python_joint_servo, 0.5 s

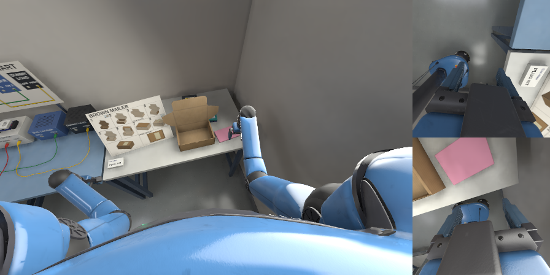R joints 5 17 88 0 -101 -5, 551 -257 143, 7 0 -100, 0 -100 0, 94. L joints 52 11 85 0 -96 37, 340 554 79, 0 0 -100, 100 -2 0, 75. Torso joints 830. Base. Camera 97 -9 901, 52 -6 -85, -12 -99 0
right.servo_j([0.089, 0.299, 1.537, 0.004, -1.770, -0.088])
right.gripper.move(0.094)
left.servo_j([0.916, 0.195, 1.483, 0.001, -1.675, 0.637])
left.gripper.move(0.075)
torso.move(0.830)
base.move(0.000, 0.000, 0.000)

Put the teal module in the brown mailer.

right.servo_j([0.089, 0.302, 1.532, 0.004, -1.769, -0.087])
left.servo_j([0.914, 0.197, 1.479, 0.000, -1.674, 0.639])
base.move(0.068, -0.026, 0.039)
